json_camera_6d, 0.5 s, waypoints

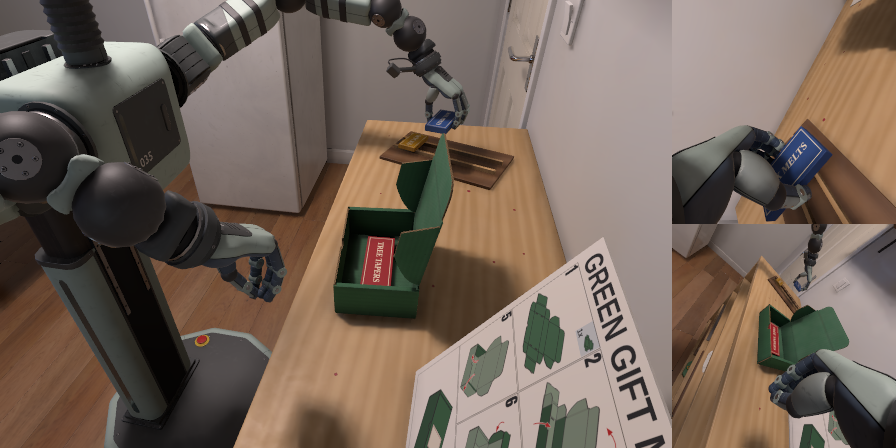R -98 77 517, 12 81 57, 72 -46 51, 0, tips 11 36 103, 19 41 105, 4 43 105, -11 42 102. L 242 -233 974, 5 80 60, -85 -28 45, 45, tips 13 -11 105, 17 -68 105, 3 -68 105, -11 -69 102. Base. Camera 1399, -4 -80 -60
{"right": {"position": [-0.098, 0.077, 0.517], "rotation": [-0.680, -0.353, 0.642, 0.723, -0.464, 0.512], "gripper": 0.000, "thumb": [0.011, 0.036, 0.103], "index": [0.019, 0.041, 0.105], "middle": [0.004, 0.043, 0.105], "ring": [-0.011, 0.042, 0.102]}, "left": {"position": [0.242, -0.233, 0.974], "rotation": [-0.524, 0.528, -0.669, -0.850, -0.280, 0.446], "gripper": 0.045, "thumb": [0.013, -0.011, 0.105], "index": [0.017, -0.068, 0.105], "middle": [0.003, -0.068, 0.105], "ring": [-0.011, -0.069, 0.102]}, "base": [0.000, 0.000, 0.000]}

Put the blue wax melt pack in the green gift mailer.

{"right": {"position": [-0.098, 0.078, 0.516], "rotation": [-0.680, -0.354, 0.642, 0.724, -0.463, 0.512], "gripper": 0.000, "thumb": [0.010, 0.038, 0.103], "index": [0.018, 0.039, 0.104], "middle": [0.004, 0.041, 0.105], "ring": [-0.011, 0.042, 0.102]}, "left": {"position": [0.108, -0.149, 0.871], "rotation": [-0.268, 0.585, -0.765, -0.963, -0.132, 0.236], "gripper": 0.030, "thumb": [0.013, -0.026, 0.103], "index": [0.017, -0.060, 0.105], "middle": [0.003, -0.063, 0.104], "ring": [-0.011, -0.068, 0.102]}, "base": [0.000, 0.000, 0.000]}
